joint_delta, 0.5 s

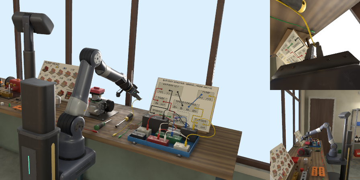R joints 7 27 87 -38 23 -124, 641 -121 139, 67 -32 -67, 51 86 9, 11. Torso joints 364. Base. Camera -975 -823 674, 88 40 -26, 43 -90 7

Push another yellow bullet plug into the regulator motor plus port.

R548288603614572533490 B500500500
